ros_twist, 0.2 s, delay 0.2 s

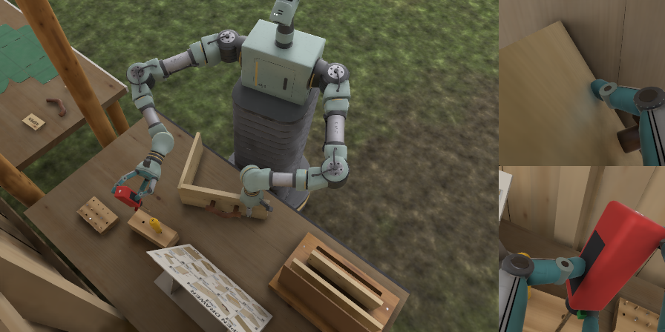R 708 -269 1001, 98 8 -16, 3 -96 -29, 80, tips 0 -4 135, 60 46 147, -48 44 150. L 491 86 820, 2 0 -100, 98 21 2, 11, tips 0 18 145, 5 -11 140, -5 -10 140. Base. Camera 1054 302 2141, -48 -20 -86, -41 91 2

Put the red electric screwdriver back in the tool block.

right_twist: {linear: {x: 0.008, y: 0.013, z: -0.046}, angular: {x: -0.07, y: -0.06, z: 0.01}}
right_gripper: {position: 0.065}
right_thumb: {thumb_x: 0.000, thumb_y: 0.000, thumb_z: 0.000}
right_index: {index_x: 0.000, index_y: 0.000, index_z: 0.000}
right_middle: {middle_x: 0.000, middle_y: 0.000, middle_z: 0.000}
left_twist: {linear: {x: 0.000, y: 0.000, z: 0.000}, angular: {x: 0.00, y: 0.00, z: 0.00}}
left_gripper: {position: 0.043}
left_thumb: {thumb_x: 0.000, thumb_y: 0.000, thumb_z: 0.000}
left_index: {index_x: 0.000, index_y: 0.000, index_z: 0.000}
left_middle: {middle_x: 0.000, middle_y: 0.000, middle_z: 0.000}
cmd_vel: {linear: {x: 0.000, y: 0.000}, angular: {z: 0.00}}
